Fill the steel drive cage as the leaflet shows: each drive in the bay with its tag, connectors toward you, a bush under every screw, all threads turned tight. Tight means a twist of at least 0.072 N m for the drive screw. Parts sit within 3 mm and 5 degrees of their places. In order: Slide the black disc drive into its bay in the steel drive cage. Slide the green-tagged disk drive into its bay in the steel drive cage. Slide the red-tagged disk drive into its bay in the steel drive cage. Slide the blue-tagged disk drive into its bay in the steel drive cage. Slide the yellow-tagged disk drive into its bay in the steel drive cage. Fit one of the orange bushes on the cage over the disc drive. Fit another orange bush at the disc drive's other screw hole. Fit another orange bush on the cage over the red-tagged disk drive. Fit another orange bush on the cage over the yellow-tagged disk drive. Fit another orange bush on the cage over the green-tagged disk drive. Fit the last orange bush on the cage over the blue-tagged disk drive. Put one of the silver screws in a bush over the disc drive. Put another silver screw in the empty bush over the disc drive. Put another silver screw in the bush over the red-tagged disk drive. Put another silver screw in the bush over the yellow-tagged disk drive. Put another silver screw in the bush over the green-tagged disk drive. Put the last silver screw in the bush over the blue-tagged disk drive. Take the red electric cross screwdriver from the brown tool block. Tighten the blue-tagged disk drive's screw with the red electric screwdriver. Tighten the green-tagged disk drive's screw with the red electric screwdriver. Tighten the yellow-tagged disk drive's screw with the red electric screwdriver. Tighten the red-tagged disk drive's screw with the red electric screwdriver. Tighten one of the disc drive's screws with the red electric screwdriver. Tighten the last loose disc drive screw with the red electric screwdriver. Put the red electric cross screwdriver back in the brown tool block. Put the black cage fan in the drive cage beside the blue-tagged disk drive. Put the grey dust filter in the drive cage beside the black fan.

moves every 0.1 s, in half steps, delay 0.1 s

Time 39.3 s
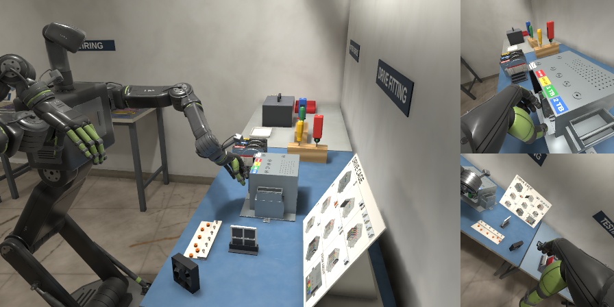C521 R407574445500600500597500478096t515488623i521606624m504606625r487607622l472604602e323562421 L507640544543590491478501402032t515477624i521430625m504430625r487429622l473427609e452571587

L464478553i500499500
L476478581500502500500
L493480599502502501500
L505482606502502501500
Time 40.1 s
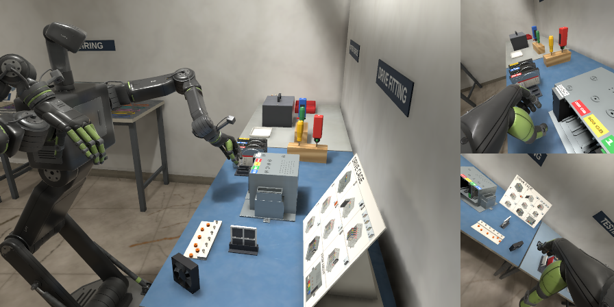C521 R407574445500600500598500478096t515488623i521606624m504606625r487607622l472604602e323562422 L503633580543590491475502403033t515477624i521429625m504429625r487428622l473427609e448560626

L508482609501502498500
L510480611502502501500
L508480609502502501500
L507482608503502499500
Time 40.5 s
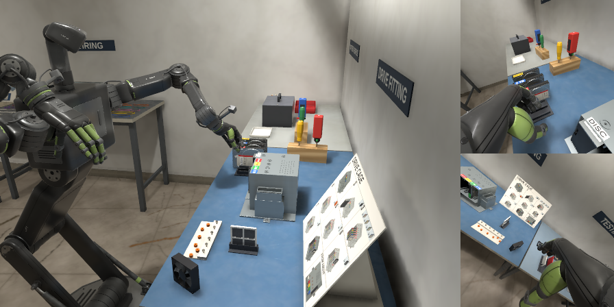C521 R407574445500600500598500478096t515488623i521606624m504606625r487607622l472604602e323562422 L505629601544590490474502403033t515477624i521429625m504429625r487428622l473427609e441559641

L507484608e444516576
L507496602
L507516589501502498500
L504530561
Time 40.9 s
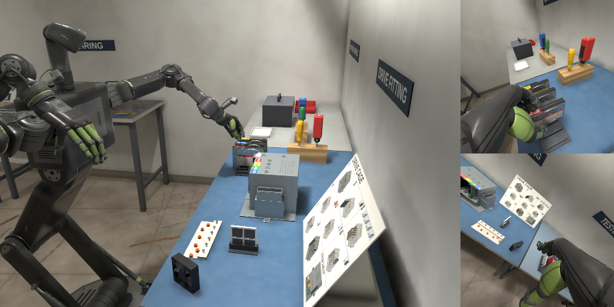C521 R407573445500600500598500478096t515488623i521606624m504606625r487607622l472604602e323562421 L507627627544589491473503404033t515477624i521429625m504429625r487428622l473427609e428563659

L501538532
L500528511
L500510500
hold
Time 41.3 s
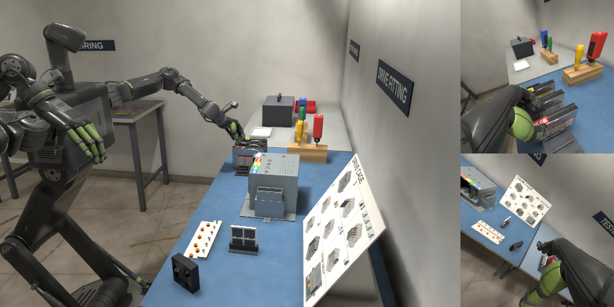C521 R407573445500600500597500478096t515488623i521606624m504606625r487607622l472604602e323562421 L508634633544589490472504404033t515477624i521429625m504429625r487428622l473427609e427566661

hold
L497498501
L502504501
L509514499499502502500
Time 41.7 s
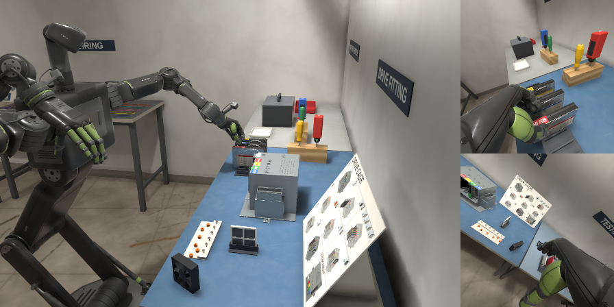C521 R407574445500600500598500478096t515488623i521606624m504606625r487607622l472604602e323562421 L508634633544589490472504404033t515477624i521429625m504429625r487428622l473427609e427566661

L516522497
L518530496
L518536496
L518536496
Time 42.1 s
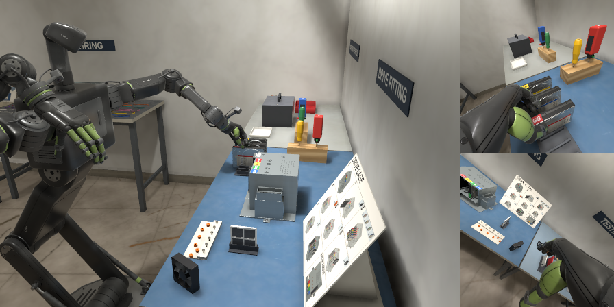C521 R407574445500600500598500478096t515488623i521606624m504606625r487607622l472604602e323562421 L512640632543590490471503404033t515477624i521429625m504429625r487428622l473427609e430567658

L514530496498502499500
L511526498
L506518500500500500500
hold
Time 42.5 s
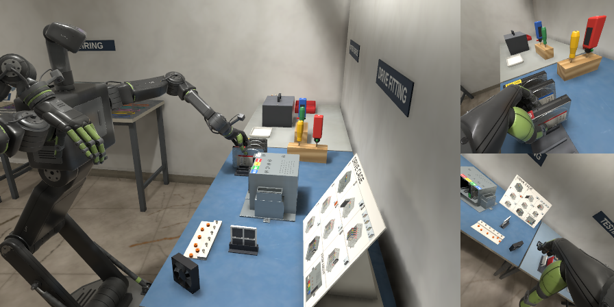C521 R407574445500600500598500478096t515488623i521606624m504606625r487607622l472604602e323562421 L515647631543590489470502405033t515477624i521429625m504429625r487428622l473427609e433570655

hold
Lt500495500i500504500m500505500r500505500l500505500
hold
Li500504500m500505500r500506500l500505500
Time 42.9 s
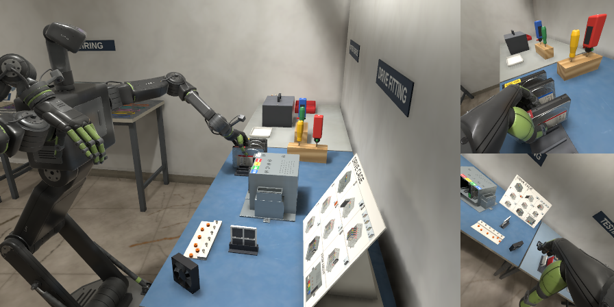C521 R407574445500600500598500478096t515488623i521606624m504606625r487607622l472604602e323562421 L515648631543590489471503404029t516475624i521431625m504431625r487431622l472429609e434571654

Lt499496500i500504500m500505500r500506500l500505500
Lt499496500i500504500m500505500r500506500l500505500
Li500504500m500505500r500506500l500506500
Lt500499500i500504500m500505500r500506500l500506500
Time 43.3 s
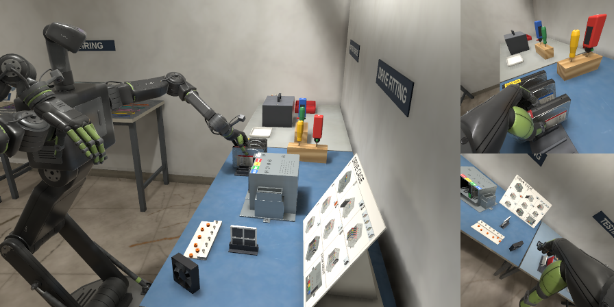C521 R407574445500600500598500478096t515488623i521606624m504606625r487607622l472604602e323562421 L515648631543590489471503404019t515470624i521436625m504438625r487438622l472435609e434571654

Lt500501500i500502500m501500500r500506500l500506500
Lt501487496i499505498m501503498r500502499l500503500
Lt503473490i499510496m501505497r500503499
L498496499t504465485i499515494m500508496
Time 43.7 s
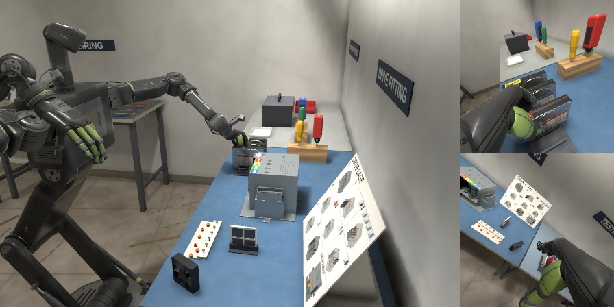C521 R407574445500600500598500478096t515488623i521606624m504606625r487607622l472604602e323562421 L515648631543590489471503404016t515470624i521438625m504439625r487441622l472442609e434571654

L500482500t503468486i499516494r501505498
L499466502i499517494m500509496r501506498e497484503
L499456502e494476504
L497456501i500518493e494480504
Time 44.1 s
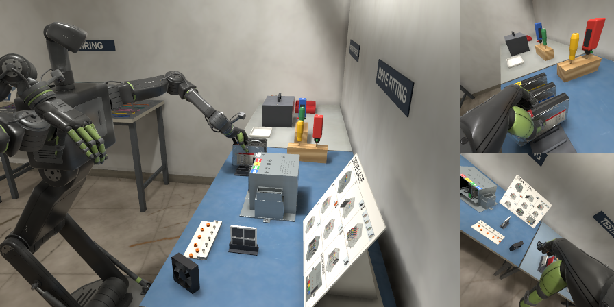C521 R407573445500600500598500478096t515488623i521606624m504606625r487607622l472604602e323562422 L515644631543590489471503404014t516467624i520437625m504439625r487442622l472441609e433569654

L496472501t502470487e494494506
L498486499
hold
hold
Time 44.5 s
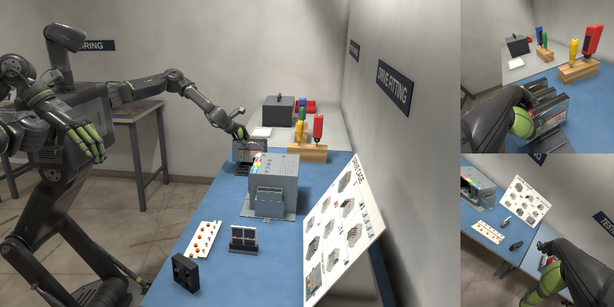C521 R407573445500600499598500478096t515488623i521606624m504606625r487607622l472604602e323562421 L515640632543590489471503404014t516467624i521437625m504439625r487442622l472441609e432567656

hold
hold
L496494499
L496492499
hold
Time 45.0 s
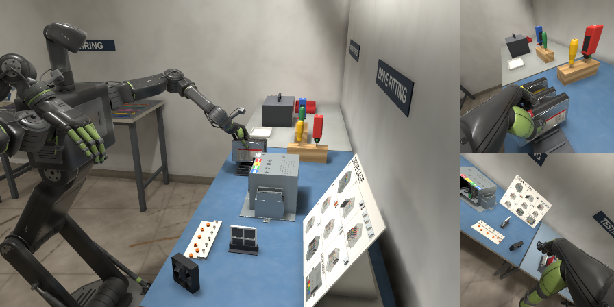C521 R407573445500600500598500478096t515488623i521606624m504606625r487607622l472604602e323562421 L515640631543590489471503404014t516467624i521437625m504439625r487442622l472441609e432567655

hold
L498496499
Lt501470487r501506498
L492492493
L479486482
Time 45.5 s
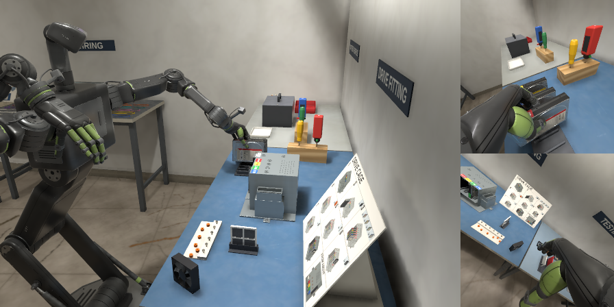C521 R407573445500600499598500478096t515488623i521606624m504606625r487607622l472604602e323562421 L515639631543590489471502404014t516467624i521438625m504439625r487442622l472441609e432567655

L463476466502500501500
L450470451
L439464438502502501500
L431460431
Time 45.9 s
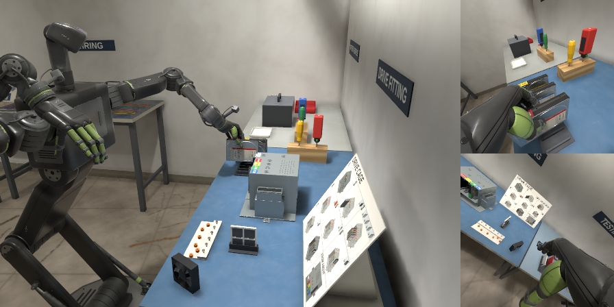C521 R407573445500600499598500478096t515488623i521606624m504606625r487607622l472604602e323562421 L505634621543590490470504405014t516467624i521438625m504439625r487442622l472441609e432564656

L429462424503502503500t500470487r501506497e513474481
L435466418503502503500e525472464
L449476410503502503500
L465488401503502503500
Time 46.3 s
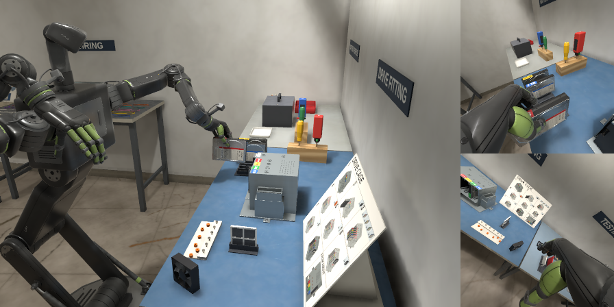C521 R407574445500600499597500478096t515488623i521606624m504606625r487607622l472604602e323562421 L491627603541591491469505405014t516467624i521438625m504439625r488442622l472441609e437560648

L480498393503502503500
L495506392
L502510399501502503500
L506510411501504503500
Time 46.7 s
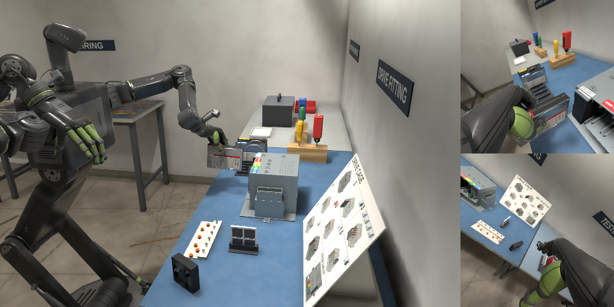C521 R407574445500600500597500478096t515488623i521606624m504606625r487607622l472604602e323562421 L490629580539592493467507406014t516468624i521438625m504439625r488442622l472441609e448560628

L512510434502502501500
L519510464
L518506485t499470487r501505498
hold
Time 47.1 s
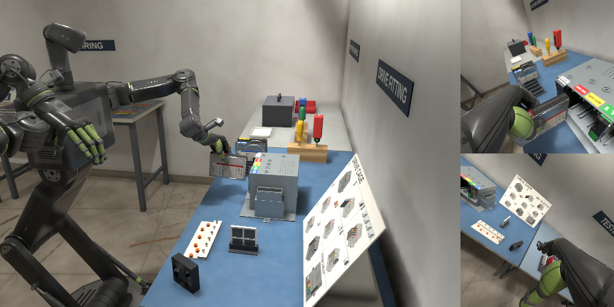C521 R407574445500600500597500478096t515488623i521606624m504606625r487607622l472604602e323562421 L493632570539592494467508406014t516468624i521438625m504439625r488442622l472441609e451563617

hold
hold
hold
hold
hold
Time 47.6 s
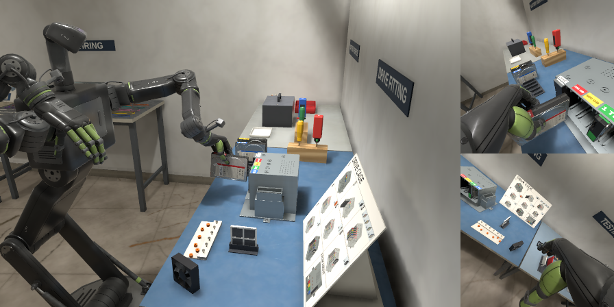C521 R407574445500600500598500478096t515488623i521606624m504606625r487607622l472604602e323562421 L494632570539592494467508406014t515468624i521438625m504439625r488441622l472441609e451563617

L501496504
hold
L499496504
hold
hold
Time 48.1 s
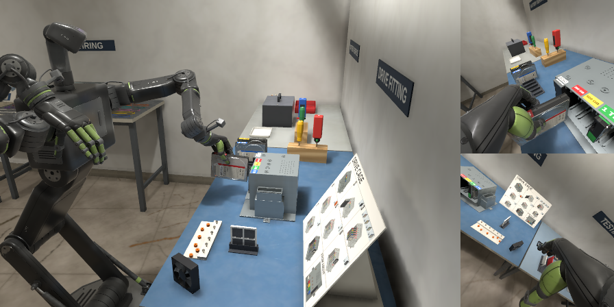C521 R407574445500600500598500478096t515488623i521606624m504606625r487607622l472604602e323562421 L494632570539592494466508406014t515468624i521438625m504439625r488441622l472441609e451563617

L503500503
L509504503499498497500
L513506500498498495500
L515506499
L511508500499500497500
